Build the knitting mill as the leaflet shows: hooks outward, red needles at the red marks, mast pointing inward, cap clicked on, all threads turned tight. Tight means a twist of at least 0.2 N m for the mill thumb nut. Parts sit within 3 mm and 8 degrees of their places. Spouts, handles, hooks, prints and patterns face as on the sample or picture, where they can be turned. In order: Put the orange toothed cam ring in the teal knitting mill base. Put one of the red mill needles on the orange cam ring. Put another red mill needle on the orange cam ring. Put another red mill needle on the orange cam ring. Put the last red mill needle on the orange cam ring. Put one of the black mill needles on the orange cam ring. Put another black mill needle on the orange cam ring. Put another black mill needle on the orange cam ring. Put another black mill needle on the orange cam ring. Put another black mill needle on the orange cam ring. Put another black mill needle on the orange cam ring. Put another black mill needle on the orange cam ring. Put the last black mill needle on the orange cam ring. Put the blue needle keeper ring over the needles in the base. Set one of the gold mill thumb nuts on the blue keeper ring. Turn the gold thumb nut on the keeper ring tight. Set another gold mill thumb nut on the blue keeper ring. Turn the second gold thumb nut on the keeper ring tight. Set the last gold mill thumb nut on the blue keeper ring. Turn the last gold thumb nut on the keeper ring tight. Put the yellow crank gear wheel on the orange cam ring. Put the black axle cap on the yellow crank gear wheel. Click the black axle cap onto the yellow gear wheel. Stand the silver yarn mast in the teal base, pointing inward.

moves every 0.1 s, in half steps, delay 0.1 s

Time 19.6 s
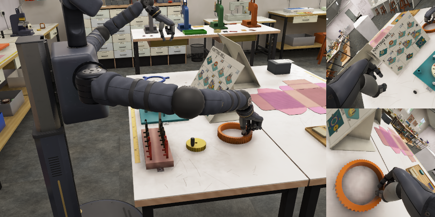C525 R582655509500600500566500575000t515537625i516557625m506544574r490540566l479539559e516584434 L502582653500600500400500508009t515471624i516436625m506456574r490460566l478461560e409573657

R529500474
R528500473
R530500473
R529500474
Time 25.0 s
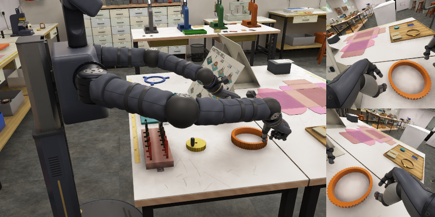C525 R595646486484594530589500545009t515530624i515564625m506544574r490540566l479539559e511587426 L572644528517594470413500450009t515471624i516436625m506456574r490460566l478461560e484591586

L498506501
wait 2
L500500500
hold
R499506503 L500506500
R498518504 L502518499
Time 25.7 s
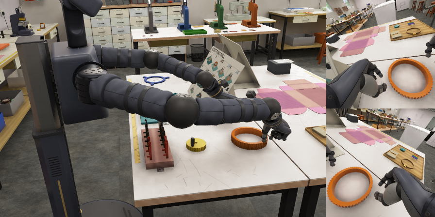C525 R595646486484594530589500545009t515530624i515564625m506544574r490540566l479539559e511587426 L572646528517594470413500450009t515471624i516436625m506456574r490460566l478461560e484593586

R497530507 L502530496e495530492
R497540507 L502540496e496538486
R495536510 L505536492
R492522517 L507522486
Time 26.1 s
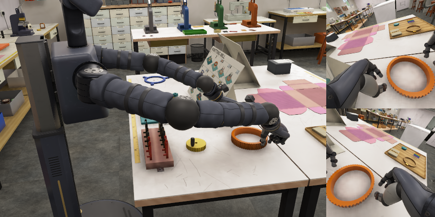C525 R595652487484594530589500545009t515530624i515564625m506544574r490540566l479539559e512589427 L573652527517594470413500450009t515471624i516436625m506456574r490460566l478461560e483598584

R490508518 L506508484
R490502514 L506502487
R494498509 L505500492
Rt501499501 Lt501497500i500502500l501500499
